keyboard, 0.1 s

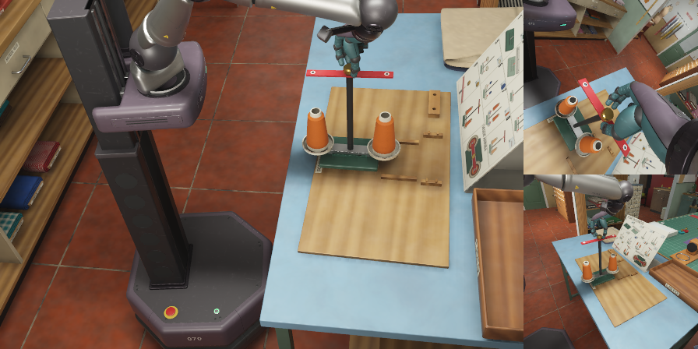R 102 884 1149, 1 100 1, -30 0 95, 35, tips 15 22 124, 24 72 125, 6 72 125, -10 40 66, -22 39 59. Base. Camera 1186, -8 73 68, 99 11 0

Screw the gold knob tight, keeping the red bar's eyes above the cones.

> w1 q1
